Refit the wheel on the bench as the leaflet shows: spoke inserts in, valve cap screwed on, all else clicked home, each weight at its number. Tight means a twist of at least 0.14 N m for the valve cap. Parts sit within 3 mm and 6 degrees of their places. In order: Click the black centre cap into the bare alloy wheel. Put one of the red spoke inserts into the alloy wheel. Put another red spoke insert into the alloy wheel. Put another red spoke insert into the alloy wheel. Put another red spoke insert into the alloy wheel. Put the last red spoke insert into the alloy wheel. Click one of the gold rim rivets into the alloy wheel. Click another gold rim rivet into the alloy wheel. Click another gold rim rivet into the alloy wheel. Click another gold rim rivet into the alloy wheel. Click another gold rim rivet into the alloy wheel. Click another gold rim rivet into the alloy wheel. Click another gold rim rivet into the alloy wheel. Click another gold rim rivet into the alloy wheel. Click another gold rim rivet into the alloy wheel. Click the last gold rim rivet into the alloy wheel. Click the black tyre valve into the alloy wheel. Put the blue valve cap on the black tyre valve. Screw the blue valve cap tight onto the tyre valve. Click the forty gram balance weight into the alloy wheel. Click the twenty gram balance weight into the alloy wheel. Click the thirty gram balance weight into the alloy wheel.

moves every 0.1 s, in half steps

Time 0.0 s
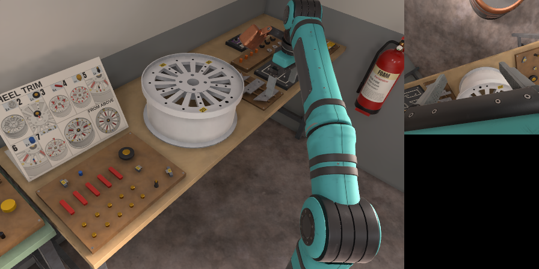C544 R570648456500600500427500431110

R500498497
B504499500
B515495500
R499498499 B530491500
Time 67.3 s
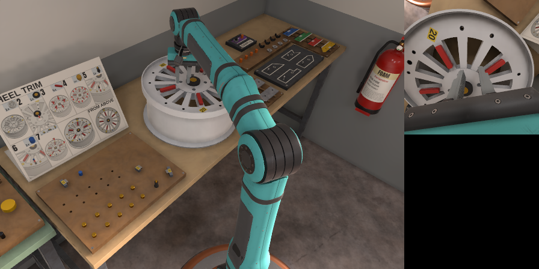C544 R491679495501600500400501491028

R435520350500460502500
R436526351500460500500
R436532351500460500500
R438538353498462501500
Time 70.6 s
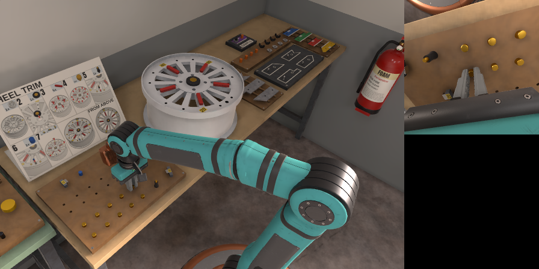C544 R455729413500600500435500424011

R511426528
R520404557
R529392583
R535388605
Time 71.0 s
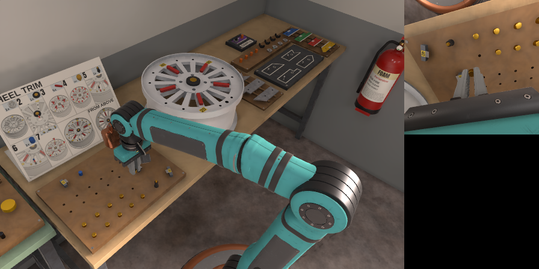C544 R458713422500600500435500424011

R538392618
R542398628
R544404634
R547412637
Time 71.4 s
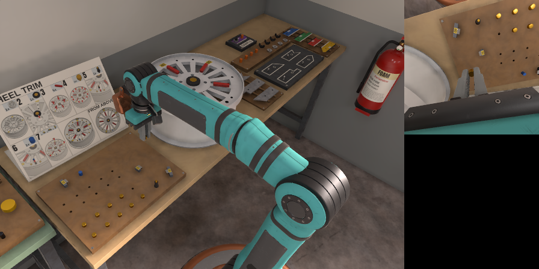C544 R464695444500600499435499424011

R546420640
R547434644
R546450642
R543482627
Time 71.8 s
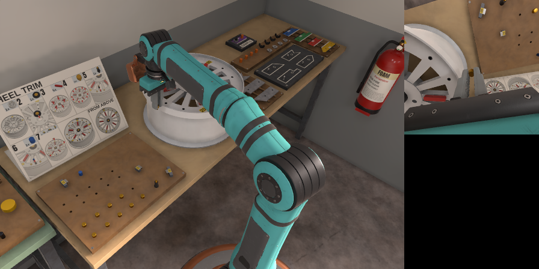C544 R472682470500600499435499424011

R536510603
R523532567
R512538535
R505526512
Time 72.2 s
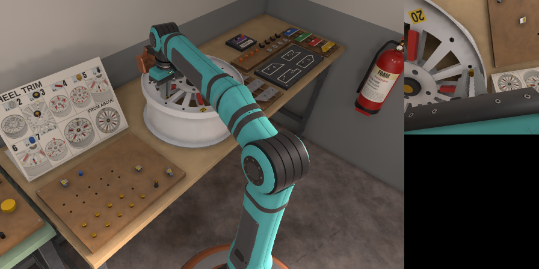C544 R477686484500600499435500424011

R501512502
hold
hold
hold
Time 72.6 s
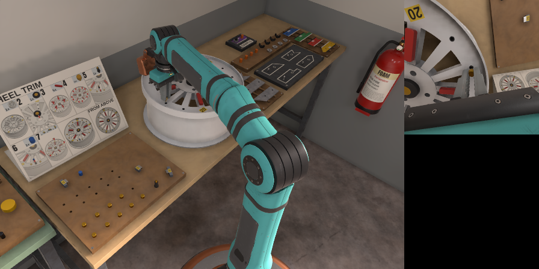C544 R477688485500600500435500424011

R502506499
R503514497
R503522497
R500526497
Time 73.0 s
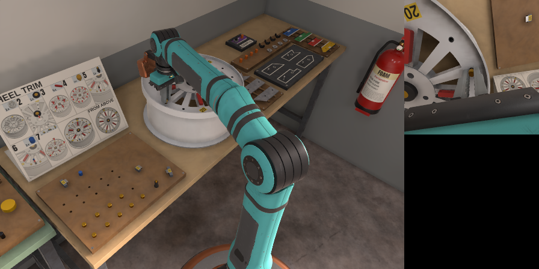C544 R478691485500600500435500424011

R500526497
R500524497
R502518499
R499518498500500500500
R500512497
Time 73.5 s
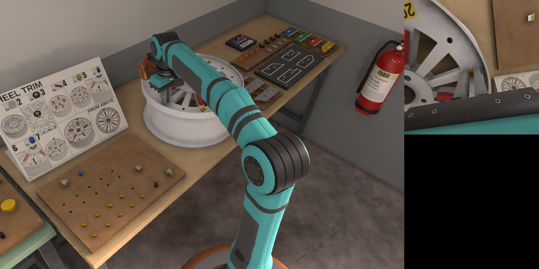C544 R478693485500600500435500424011

R500504497
R500496497
R500492497
R500490497
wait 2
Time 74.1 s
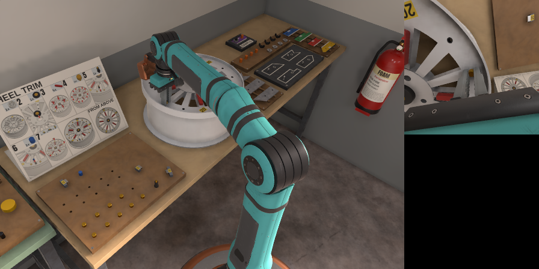C544 R478693485500600500435500424011

R500494497500500500517
R500496497
R499496498
R500496500
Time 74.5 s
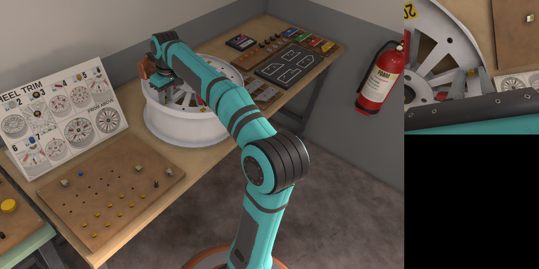C544 R478692484500600500435500424028

R502486499
R502474496
R497460481
R494454460
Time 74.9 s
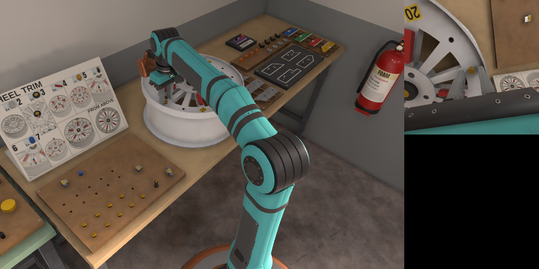C544 R477689484500600500435500424028

R487464421
R482482387
R479506362
R477522354
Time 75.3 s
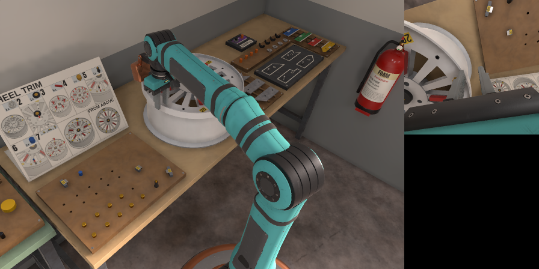C544 R474685467500600500435500424028

R477538354
R477546356
R479554359
R479562362
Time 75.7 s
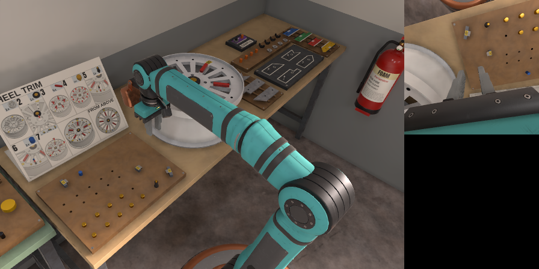C544 R470693441501600501435501424028

R479570365
R479578371
R482584381
R485588394
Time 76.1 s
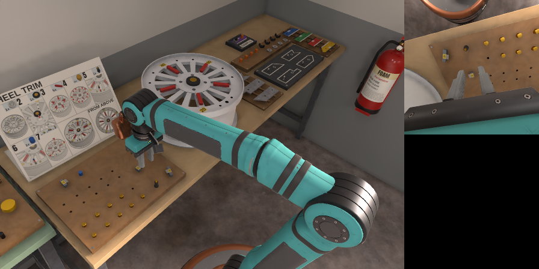C544 R466706418501600501435501424028

R489586417
R490580440
R494566463
R497550481
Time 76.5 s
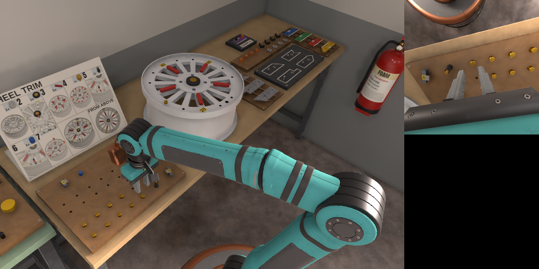C544 R464721406501600500435501424028

R501528492
hold
hold
hold
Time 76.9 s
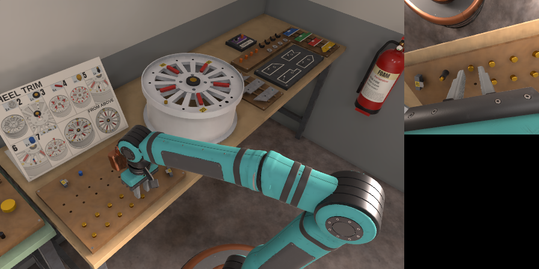C544 R464725405500600500435500424028

hold
hold
hold
R503498500
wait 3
R503514500
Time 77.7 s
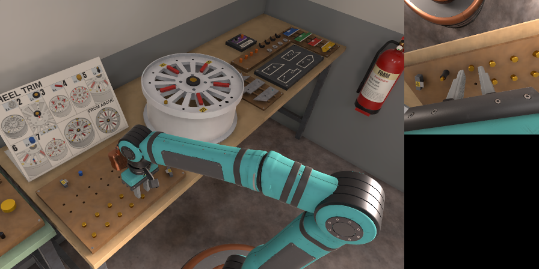C544 R464725405500600500435500424028

R503528500
R501532502
R502524499
R502514499
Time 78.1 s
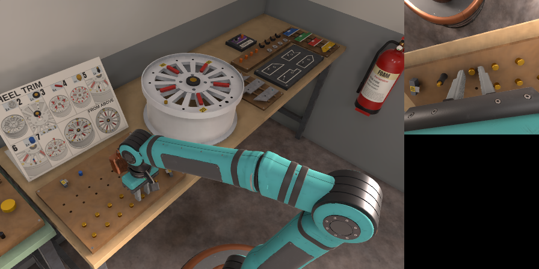C544 R465730405501600500435500424028

R502504499501500502472
hold
hold
hold
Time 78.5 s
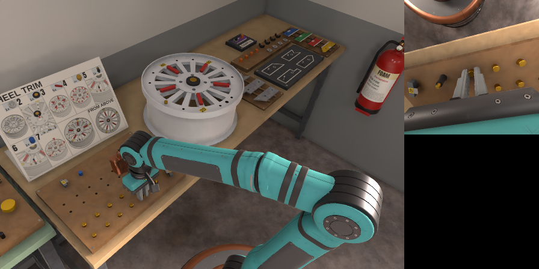C544 R465731405500600500435500424011

hold
R502486499
R503472500
R505450509
R511432522
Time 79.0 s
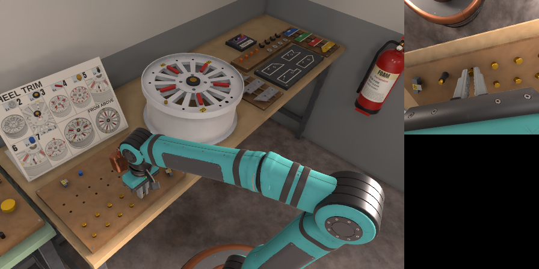C544 R465726406500600500435500424011

R522414547
R530402572
R539400591
R543402603
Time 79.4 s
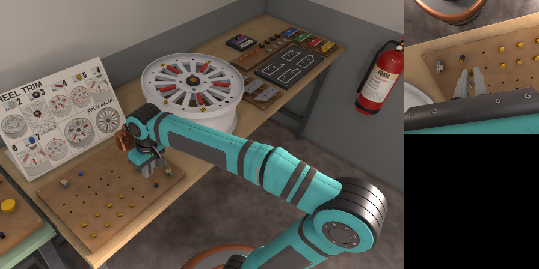C544 R469710417499600500435499424011

R548406611
R550410616
R551418620
R553424623
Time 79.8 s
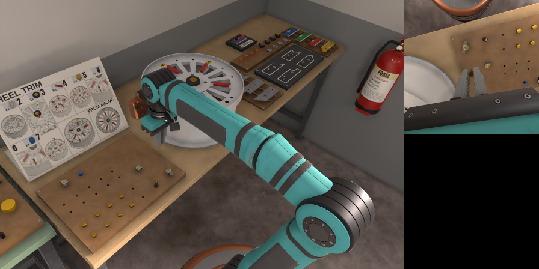C544 R478694437499600500435499424011

R554430627
R556438629
R556450629
R553468623
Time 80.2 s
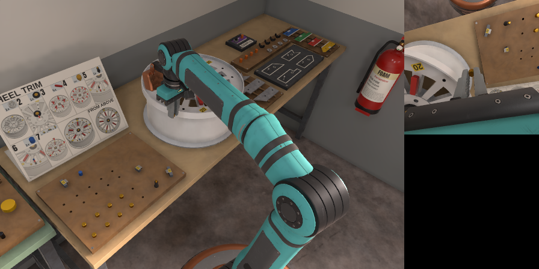C544 R487683460499600500435499424011

R545494607
R536518585
R524534553
R514536528
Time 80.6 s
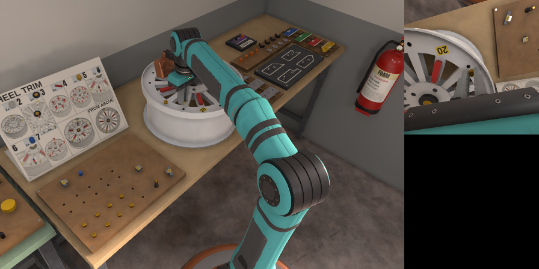C544 R494684476500600500435499424011

R507524508
hold
R500502497
hold
hold
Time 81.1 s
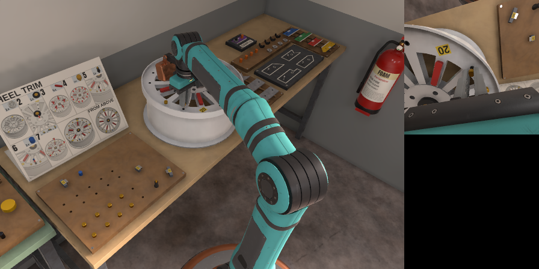C544 R495688478500600500435500424011

hold
hold
R499498498
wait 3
R502506496
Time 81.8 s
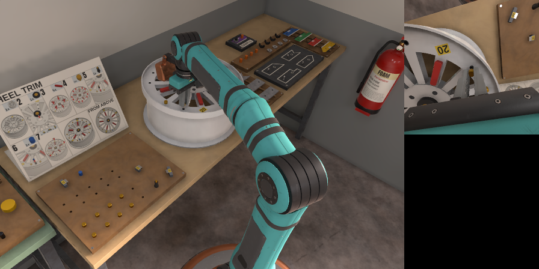C544 R494688478500600500435500424011

R502514496
R500522497
R500526497
R502526499
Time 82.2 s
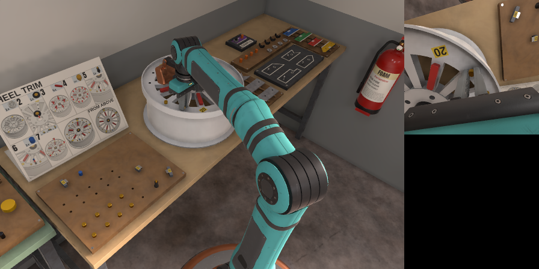C544 R494692477500600500435500424011

R502522499
R502518499
hold
R500510497
R500504497
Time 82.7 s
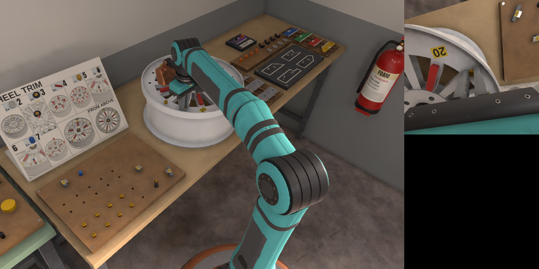C544 R494693478500600501435500424011

R500496497
R500492497
R500490497
hold
hold
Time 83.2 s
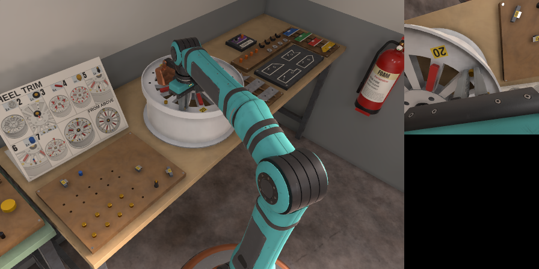C544 R494693478500600500435500424011

R500492497500500500517
R500496497
R502498499
R502496499
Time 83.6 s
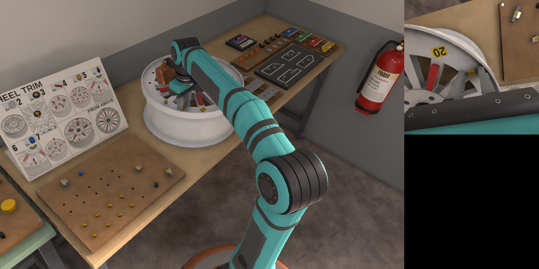C544 R494692478500600500435500424028

R502486499
R499474496
R490462482
R477454461
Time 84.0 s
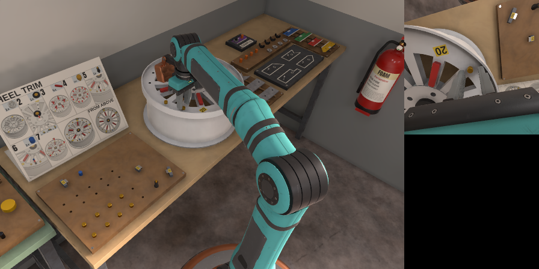C544 R493688476500600500435500424028

R454464426
R436482395
R421506375
R418522368
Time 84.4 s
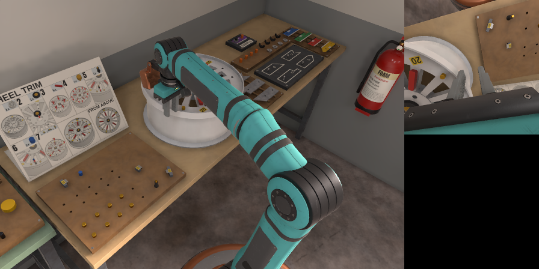C544 R482685458501600501435501424028

R418538368
R419546369
R420554373
R421560375
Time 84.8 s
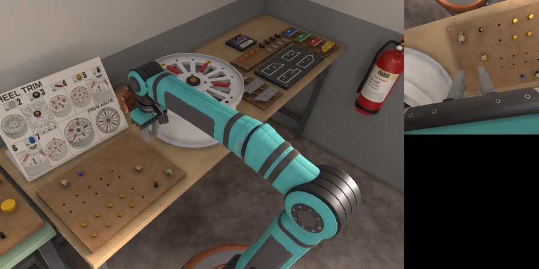C544 R467694435501600501435501424028

R423568376
R425574380
R430582388
R437588399
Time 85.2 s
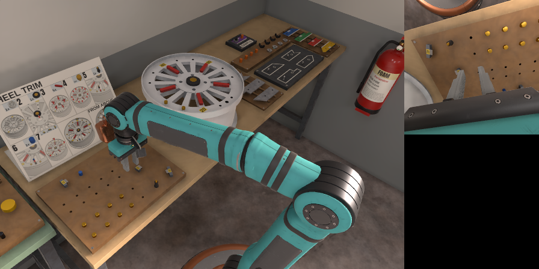C544 R454708415501600501435501424028

R451590418
R463584439
R479570463
R489554481
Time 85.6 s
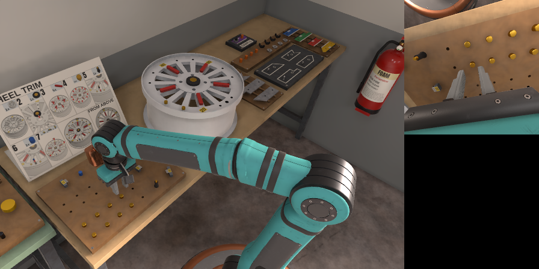C544 R447722404501600501435501424028

R498532491
hold
hold
hold
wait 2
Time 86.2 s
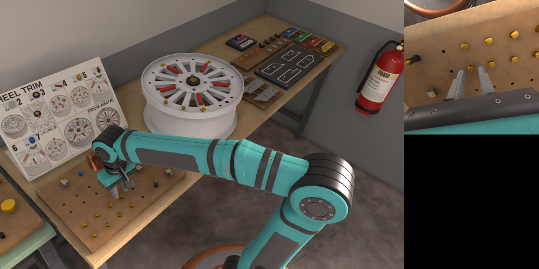C544 R447725404500600500435500424028

R503498500
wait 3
R503512500
R503526503
R503532503
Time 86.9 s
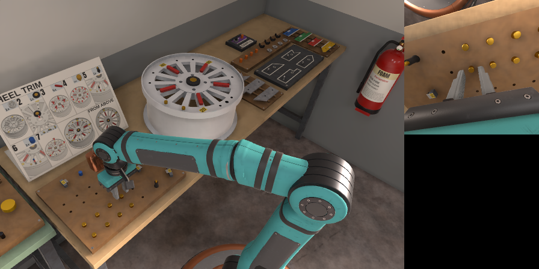C544 R447727404500600500435500424028

R501524502
R503512500
R503504500500500500472
hold
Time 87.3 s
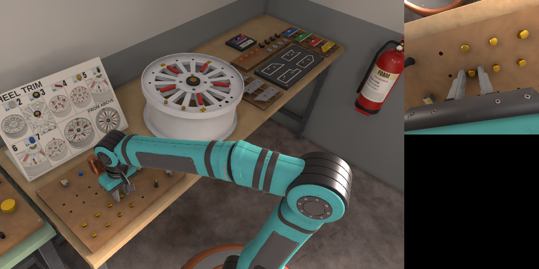C544 R447730405500600500435500424015

hold
hold
R502498499
R502486499
R503472500
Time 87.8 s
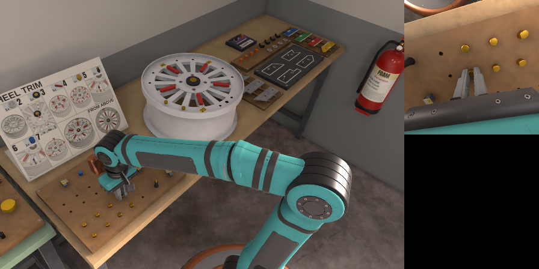C544 R447730404500600500435500424011

R502448509
R504430523
R506412553
R511404583
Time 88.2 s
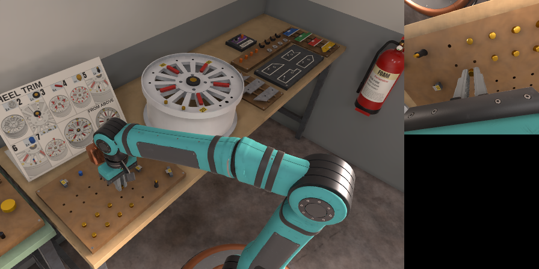C544 R448719409500600500435500424011

R513404607
R515408622
R517416630
R517424636
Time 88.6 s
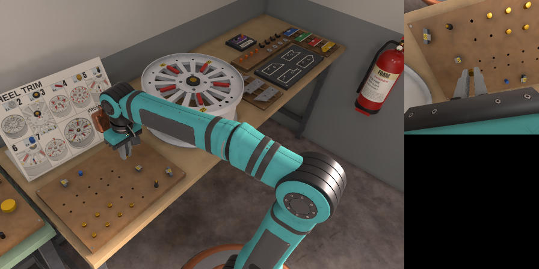C544 R450703429500600499435499424011

R517430639
R516434642
R518440643
R518444646
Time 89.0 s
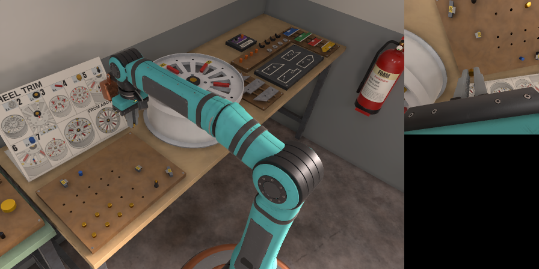C544 R453691454500600499435499424011

R519450647
R519456650
R519462650
R517470652
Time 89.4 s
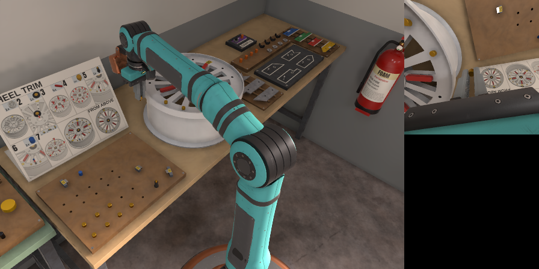C544 R456682481500600499435499424011

R517482649
R516494642
R515514622
R511528596
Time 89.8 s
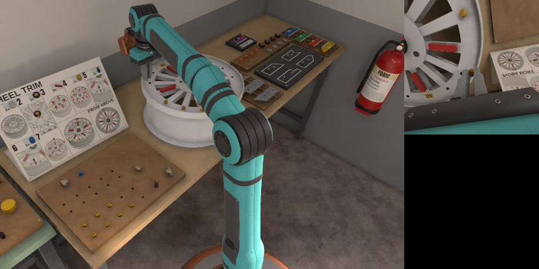C544 R459681507500600499435499424011

R507538560
R503536531
R501524510
hold
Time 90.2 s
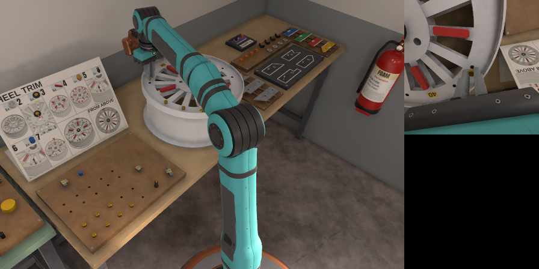C544 R460688515500600500435500424011

hold
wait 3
R499498496
hold
R499496496
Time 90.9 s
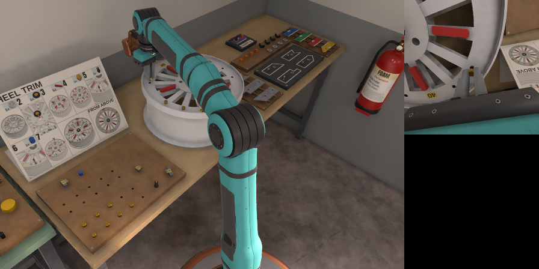C544 R459688515500600500435500424011

hold
hold
hold
R500506497
R500516497
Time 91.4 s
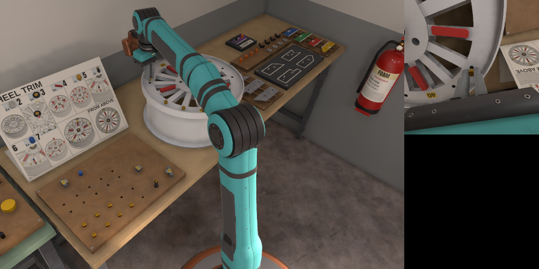C544 R459688515500600500435500424011

R500524497
R500526497
R500524497
R500522497
